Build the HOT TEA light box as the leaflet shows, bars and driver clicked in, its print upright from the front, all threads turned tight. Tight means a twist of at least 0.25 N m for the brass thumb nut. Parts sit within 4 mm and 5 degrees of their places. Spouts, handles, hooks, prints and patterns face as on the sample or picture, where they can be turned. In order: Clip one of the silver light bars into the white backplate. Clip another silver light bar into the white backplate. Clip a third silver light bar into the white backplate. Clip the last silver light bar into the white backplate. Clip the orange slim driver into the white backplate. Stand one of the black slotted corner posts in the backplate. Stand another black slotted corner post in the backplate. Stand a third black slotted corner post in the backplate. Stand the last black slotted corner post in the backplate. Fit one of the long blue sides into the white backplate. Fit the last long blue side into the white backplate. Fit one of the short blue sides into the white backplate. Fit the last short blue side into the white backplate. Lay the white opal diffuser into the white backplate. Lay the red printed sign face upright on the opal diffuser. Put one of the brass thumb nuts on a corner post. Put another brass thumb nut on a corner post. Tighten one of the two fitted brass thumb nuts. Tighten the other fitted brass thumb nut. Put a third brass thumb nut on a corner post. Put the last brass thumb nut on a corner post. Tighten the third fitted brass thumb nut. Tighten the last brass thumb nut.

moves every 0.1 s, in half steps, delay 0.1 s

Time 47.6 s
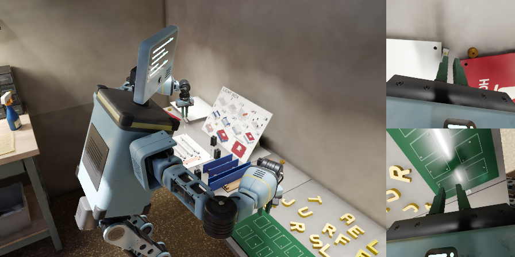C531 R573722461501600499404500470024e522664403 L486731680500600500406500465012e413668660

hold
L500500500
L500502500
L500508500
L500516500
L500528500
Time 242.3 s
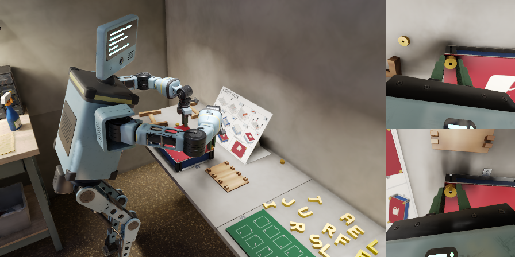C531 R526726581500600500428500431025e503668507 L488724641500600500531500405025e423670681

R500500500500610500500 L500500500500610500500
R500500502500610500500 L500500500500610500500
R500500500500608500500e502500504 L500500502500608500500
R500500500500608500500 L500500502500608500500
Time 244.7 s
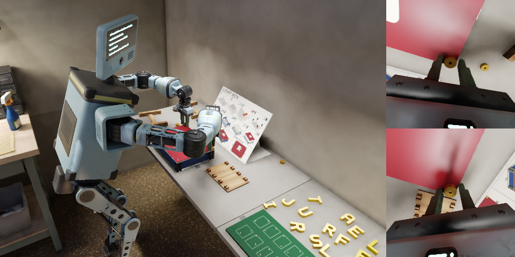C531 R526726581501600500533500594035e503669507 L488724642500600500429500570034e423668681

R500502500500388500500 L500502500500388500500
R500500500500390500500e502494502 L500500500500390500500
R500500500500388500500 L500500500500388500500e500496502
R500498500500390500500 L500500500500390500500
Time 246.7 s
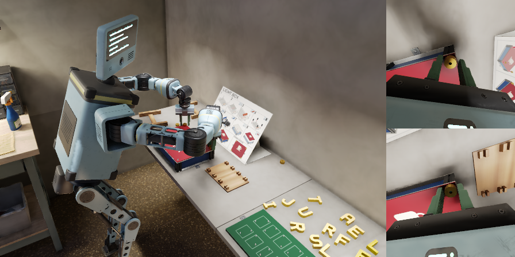C531 R526726581500600499553500415026e504667507 L488724642500600500599500511034e423671681

R500500500500558500500e498494496 L500498500500558500500
R500500500500594500500 L500500500500594500500
R500500500502608500500 L500500500500608500500
R500500500502610500500e500500498 L500500500500610500500
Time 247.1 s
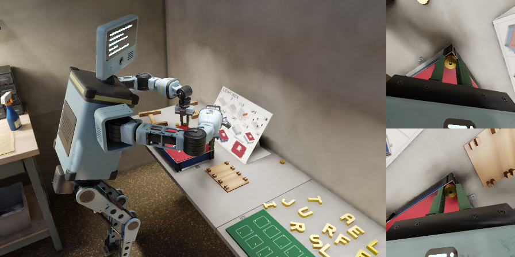C531 R526726581500600500509500400025e504667507 L488724641500600500594500465025e423671681

R500500500500612500500 L500500500500610500500
R500500502500612500500 L500500500500612500500
R500500502500610500500 L500500500500612500500
R500500502500612500500e498498496 L500500500500612500500
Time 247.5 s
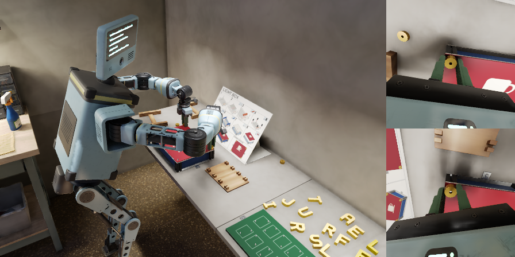C531 R526726581499600500433500426025e503667507 L488724641500600500539500408025e423670681

R500500502500612500500 L500500500500610500500
R500500502500612500500 L500500500500612500500
R500500502500612500500 L500500500500612500500
R500500502500610500500e500498500 L500500500500612500500
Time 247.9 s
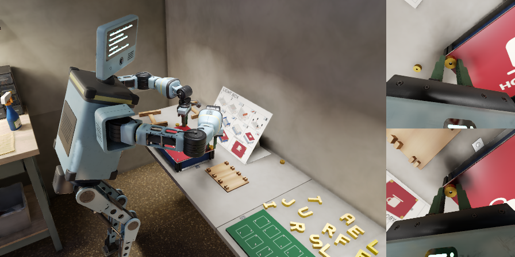C531 R526726581500600500400500498025e503668506 L488724641500600500459500409025e423669681

R502500502500612500500 L500500500500612500500
R500500500500614500500 L500500502500612500500
R500500500500614500500 L500500502500614500500
R500500500500616500500e500498500 L500500500500616500500
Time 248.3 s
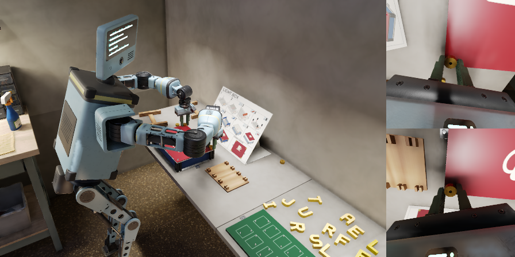C531 R526726581500600501429500571026e503668507 L488724641500600500406500466025e423669681

R500500500500614500500 L500500500500614500500
R500500500500614500500 L500500500500614500500
R500500500500616500500 L500500500500614500500
R498500500500614500500e500498500 L500500500500616500500
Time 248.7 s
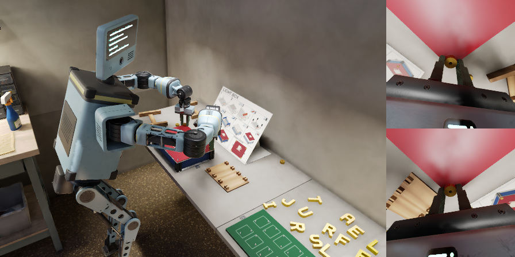C531 R526726581501600500504500600026e503669507 L488724642500600500411500545026e423668681

R500500500500614500500 L500500500500614500500
R500500500500606500500 L500500500500606500500
R500500500500570500500 L500500500500570500500
L500500500500528500500
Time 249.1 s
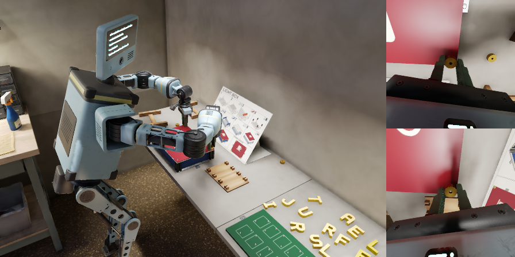C531 R526726581500600500571500570026e503669507 L488724641500600500467500595025e423668681

hold
hold
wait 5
R502500498500510500500 L500500500500510500500
R502500498500520500500 L500500500500520500500
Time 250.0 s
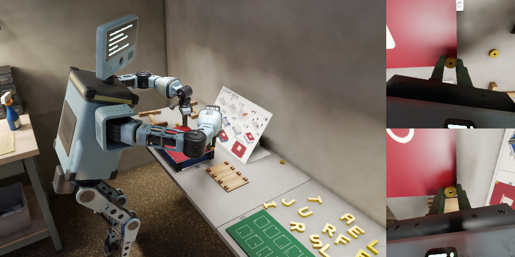C531 R526726581500600500575500566025e503669507 L488724641500600500472500596025e423668681

R502500500500542500500 L500500500500542500500
R500500500500560500500e500496500 L500500500500564500500
R500500502500570500500 L500500500500574500500
R500500500500572500500 L500500502500570500500
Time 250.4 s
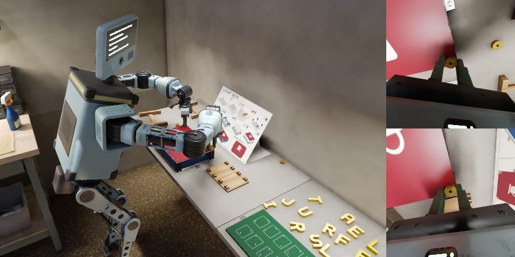C531 R526726580500600500589500545025e503669507 L488724641500600500498500600026e423667681

R502500500500546500500 L500500502500544500500
R502500500500518500500 L500500502500518500500
hold
hold
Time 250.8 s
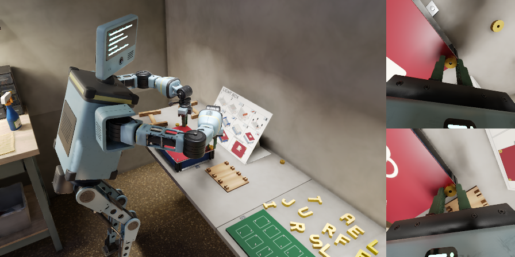C531 R526726580500600500599500513025e503670507 L488724641500600499529501596025e423667681

R502500502500500498510 L500500500500504500510
hold
hold
hold
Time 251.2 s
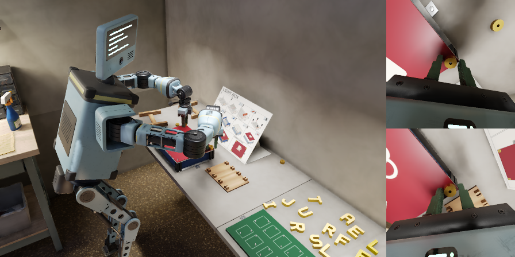C531 R526726581500600500599500512035e503670507 L488724641500600499531501595035e423667681

L500498500
R498486500 L500486500
R498472500 L500472500
R500464500 L500464500
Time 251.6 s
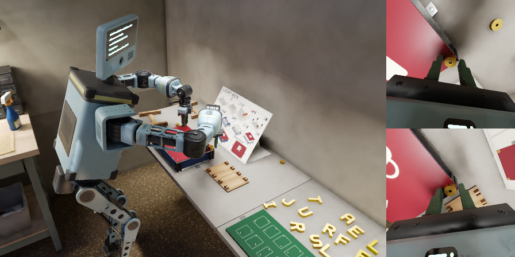C531 R526724581500600500599500512035e503669507 L488722641500600499531500595035e423667681

R500468500500498500500 L500468500500498500500
R500480500500490502500 L500480500500488500500
R500494500500474502500 L500492500500474500500
R502500500500442500500e500492498 L500500500500442500500
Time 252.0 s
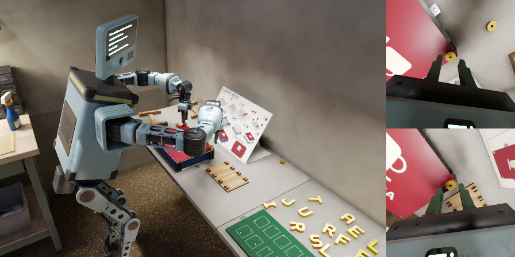C531 R526718581500600500598500518035e503667507 L488717641500600499525500597035e423663682

R500500500500412500500 L500500500500412500500
R500498500500398500500 L500500500500398500500
R500500500500394500500 L500500500500394500500
R500500500500394500500e500496498 L500502500500394500500e500494500
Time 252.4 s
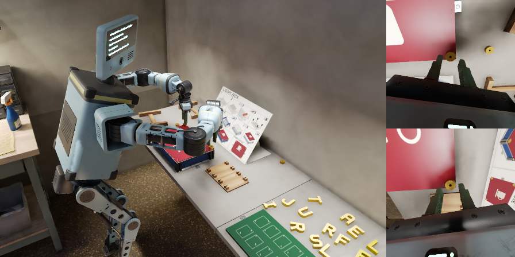C531 R526718581500600500568500573035e503666507 L488717641500600500463500593035e423664682

R500500500500394500500 L500500500500394500500
R500500500500392500500 L500498500500394500500
R500502500500392500500 L500500500500394500500
R500500500500394500500e500494500 L500502500500394500500
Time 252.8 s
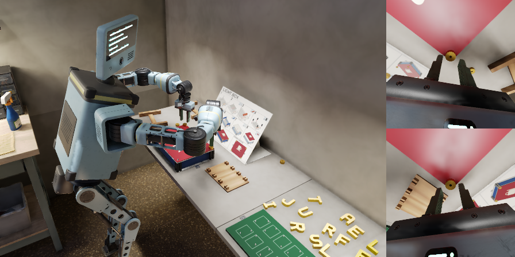C531 R526718581500600500496500600035e503666507 L488717641500600500408500540035e423663682

R500500500500396500500 L500502500500394500500
R500498500500394500500 L500500500500394500500
R500500500500394500500 L500500500500396500500
R500500500500394500500e500496500 L500500500500396500500
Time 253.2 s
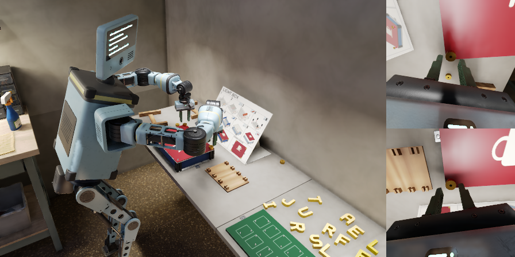C531 R526718581500600501427500568035e503666506 L488717642500600500407500464035e423663681

R500502500500394500500 L500500500500394500500
R500500500500394500500 L500500500500394498500
R500500500500396500500 L500500500500394498500
R500500500500394500500e500496500 L500500500500394500500
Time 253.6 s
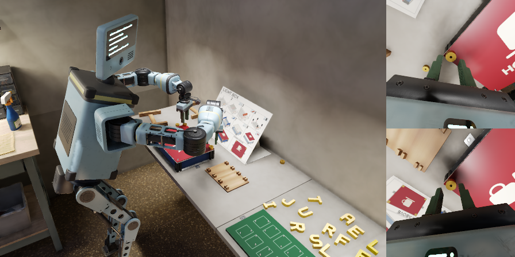C531 R526718581500600501400500497035e503666506 L488717641501600500459500409035e423663681

R500500500500394500500 L500500500500394500500
R500500500500394500500 L500500500500394500500e500494500
R500500500500400500500 L500500500500402500500
R500500500500436500500 L500500500500438500500
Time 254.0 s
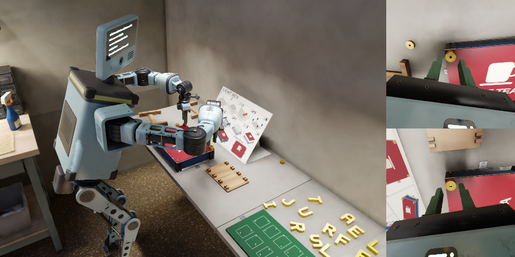C531 R526718581499600500430500428035e503666507 L488717641500600500534500406035e423663681

L500500500500476500500
hold
R500500500500500500500
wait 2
L495498509500498500509
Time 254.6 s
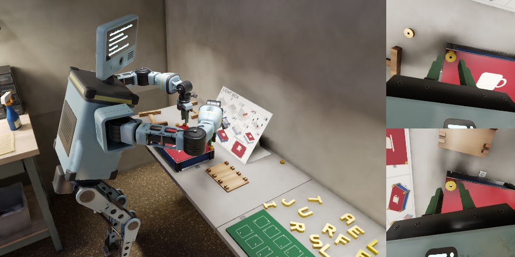C531 R526718581499600500445500416035e503666507 L488717642500600500551500414035e423662681

L490498521500494500500
L483500540500488500500
L476504556500484500500
L468514573500480500500
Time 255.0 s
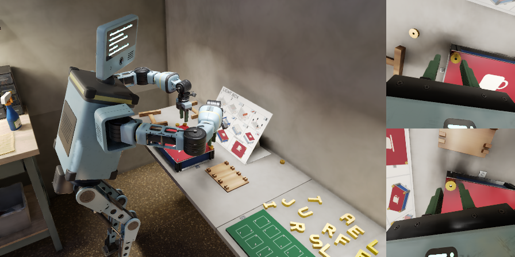C531 R526718581499600500445500416035e503666507 L486717646500600500555500417044e420662685

L463524580500478500500
L463538580500476500500
L468548571500480500500
L476550554500484500500
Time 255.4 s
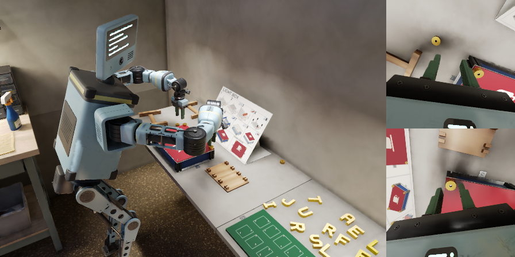C531 R526718581499600500445500416035e503666507 L479722662501600500568500427044e410665696

L484546538500488500500
L490532521
L495520507
L500508502
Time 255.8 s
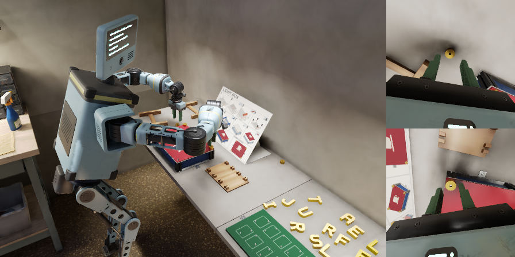C531 R526718581499600500445500416035e503666507 L475731671500600500574500433044e404670700

hold
hold
hold
L500504500
L500512500
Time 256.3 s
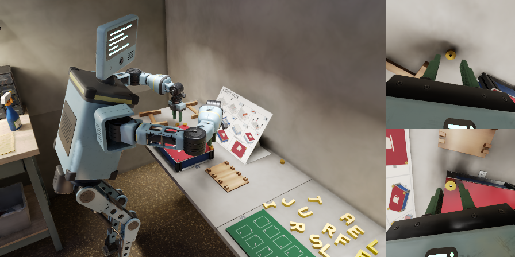C531 R526718581499600500445500416035e503666507 L475732671501600500574500433044e404670700

L500522500
L500530500500498500500
L500534500
L500534500
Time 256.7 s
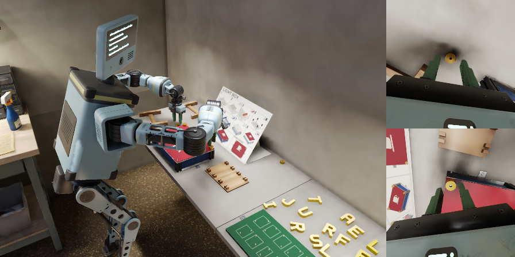C531 R526718581499600500445500416035e503666507 L475737671500600500575500433044e404672700

L498526500
L500516500
hold
hold
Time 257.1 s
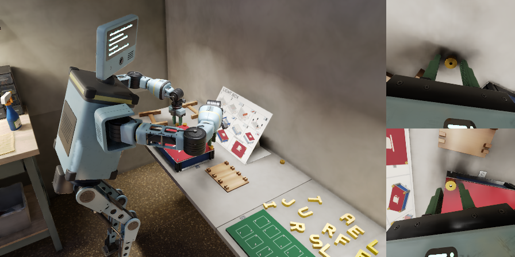C531 R526718581499600500445500416035e503666507 L475742672500600500575500433044e404675699

L500500498500500500460
L500500498500500500460
L500500500500500500460
hold
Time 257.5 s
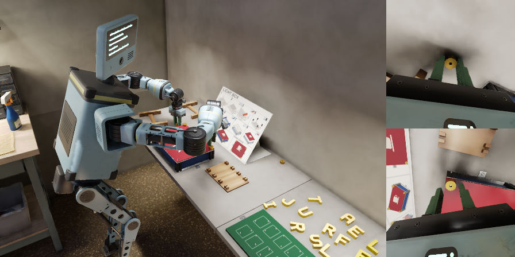C531 R526718581499600500445500416035e503666507 L475742671500600500575500433025e404675699

hold
hold
L498492498
L496482496
L492468483500496500500e500478504
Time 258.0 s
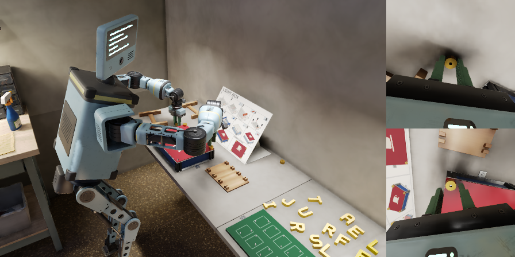C531 R526718581499600500445500416035e503666507 L475741671501600500575500433025e404675699

L484460468500492500500
L474454449500486500500
L465454436500482502500
L460456423500480502500
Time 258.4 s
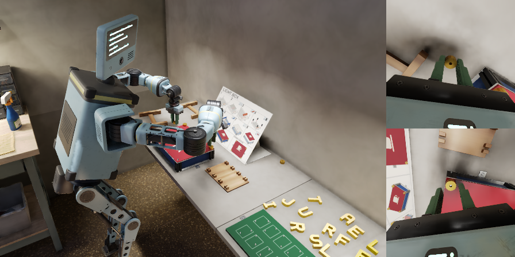C531 R526718581499600500445500416035e503666507 L470733663501600500579499439025e404671700

L457458417500478500500
L457460417500478500500
L457462417498478502500
L457462417500478502500e526478481
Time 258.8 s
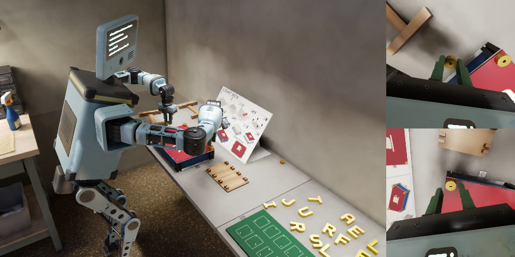C531 R526718581499600500445500416035e503666507 L461724645501600501588500453025e406667699

L457460417500478500500e531474475
L457460415500478500500e533476472
L459462417500478500500e536478466
L460470425500480502500e534482464
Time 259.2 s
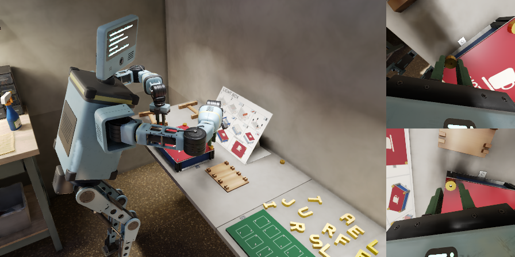C531 R526718581499600500445500416035e504666507 L452715627501600501595500468025e412662694

L467480436498482502500e530486467
L475492453498486500500
L484504468500492500500
L492508483
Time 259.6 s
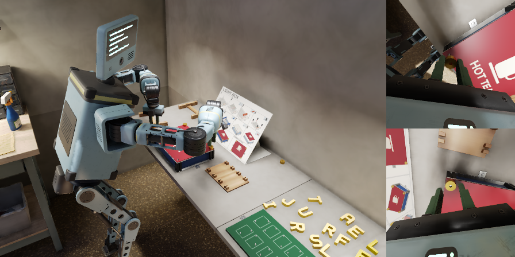C531 R526718581499600500445500416035e504666507 L446712615500600500598500479025e419659687

L497510494
L500506500
hold
hold
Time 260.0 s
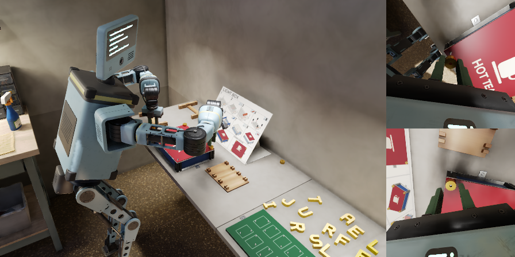C531 R526718581499600500445500416035e504666507 L445714614500600501598500480025e420660686

hold
L500506500
L500512500
L500520500498500500500
L500526500
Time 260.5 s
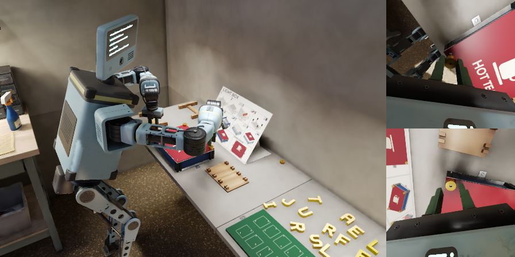C531 R526718581499600500445500416035e504666507 L445715614500600500598500479025e420661686

L500528502
L500524500498500500500
L500518500
L500514500
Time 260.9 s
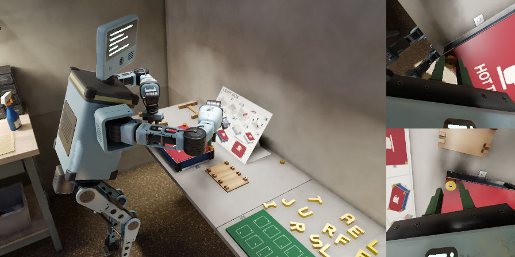C531 R526718581499600500445500416035e504666507 L445721614500600499598500480025e419665686

L500512500
L500512500
L500510500
L500506500
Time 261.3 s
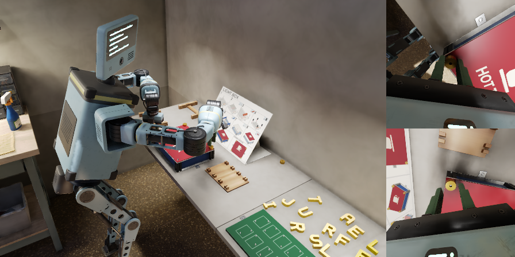C531 R526718581499600500445500416035e504666507 L445724614500600499598500480025e419666686

hold
hold
L500504500500500500510
R500500500 L500504500500500500509
hold
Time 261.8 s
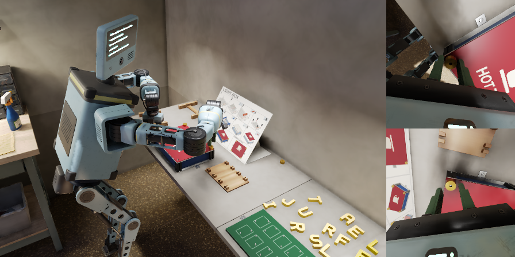C531 R526718581499600500445500416035e503666507 L445724614500600499598500480035e419667686

hold
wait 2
R500494500 L500494500
R500484500e500486500 L500484500
R500472500 L500472500
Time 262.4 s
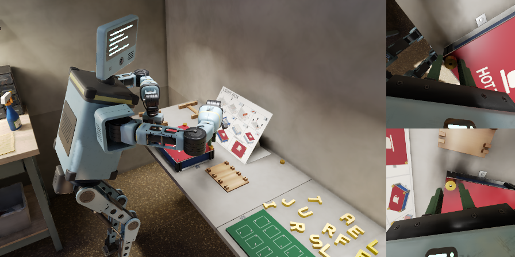C531 R526718581499600500445500416035e504666507 L445724614500600499598500480034e419667686

R500464500 L500462500
R500464500 L500460500
R502468500 L500466500
R500480500 L500478500
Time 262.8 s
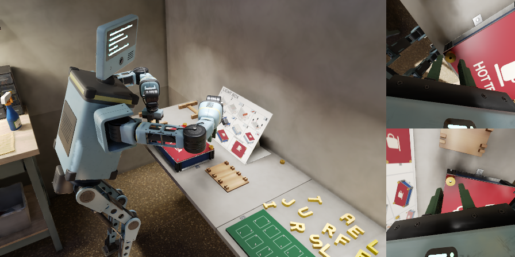C531 R526711581499600500445500416035e504663507 L445717614500600499598499480034e419663686

R500490500
hold
hold
hold
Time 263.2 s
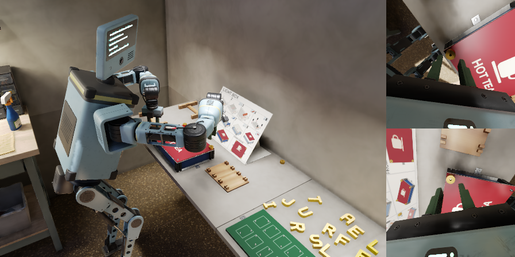C531 R526708581499600500445500416035e504662507 L445714614500600499598499480034e419661686

B504498500
B514494500
B527487500
B540481500
B549477500
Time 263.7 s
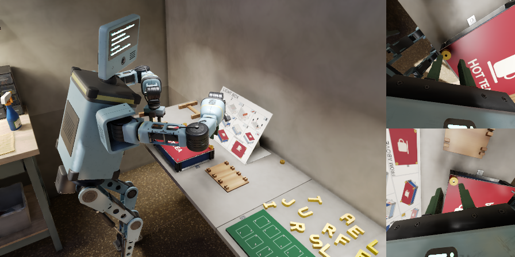C531 R531707581500600500445500416035e510662508 L450713614501600499598499479034e425661687

B552476500
B550477500
B543480500
B532485500
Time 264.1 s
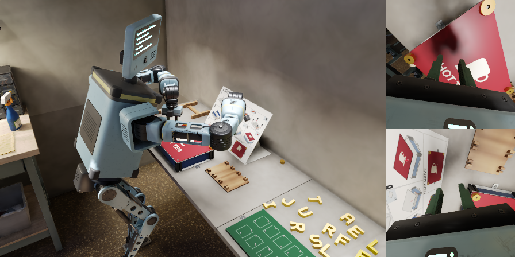C531 R556708584499600500445500416035e533662511 L474714618500600499598500480034e448661690

B517492500
R492496499
hold
hold
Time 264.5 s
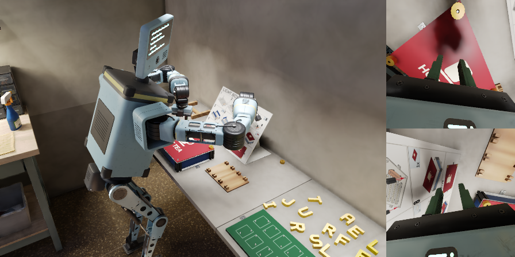C531 R566709586499600500445500416035e543662512 L485714619500600499598500480034e459661691

hold
hold
hold
hold
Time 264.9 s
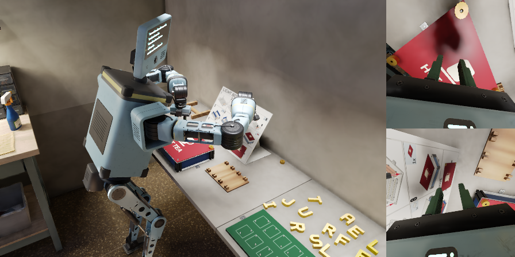C531 R565708586499600500445500416035e542662512 L484714619500600499598500479034e458661691

hold
hold
hold
R503502494500504500508
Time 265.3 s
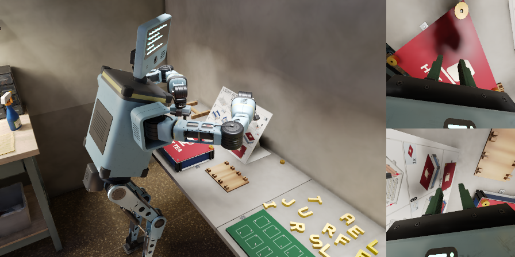C531 R565708586499600500445500416035e542662512 L484714619500600499598499479034e458661691

R506502487500508498500
R511506477500516498500
R516508466502524498500
R521510456502530496500
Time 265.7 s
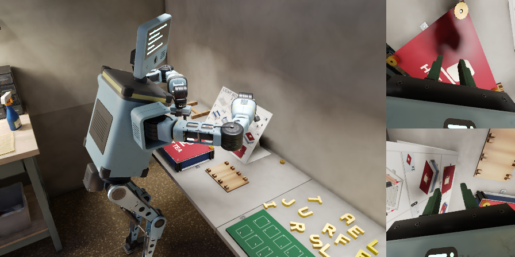C531 R566709583500600500440500420043e542662510 L484714619500600499598499479034e458661691

R524512452502534496500
R526514453502536496500
R527514455502538496500
R529512459502538496500
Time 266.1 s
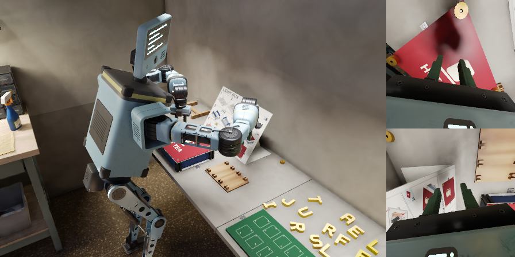C531 R571711573503600502422503437043e539663501 L484714619500600499598499479034e458661691

R528512463504536496500
R530512467504536496500
R532512469504538496500
R531512473504538498500e493498487
